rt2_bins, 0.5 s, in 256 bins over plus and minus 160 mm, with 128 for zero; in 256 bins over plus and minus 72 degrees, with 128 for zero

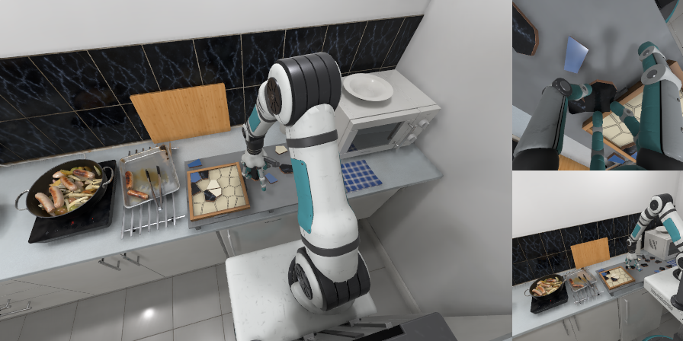R 549 42 127, 0 0 -100, 14 99 -1, 42, tips 0 -28 147, 92 -30 144, 18 23 147, -17 23 147, -89 -29 145. Base. Camera 14 169 898, 57 -14 -81, -24 -97 0

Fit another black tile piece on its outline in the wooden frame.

0 163 223 126 128 128 73 212 128 128 128 127 129 128 128 128 128 128 128 128 128 128 128 128 128 128
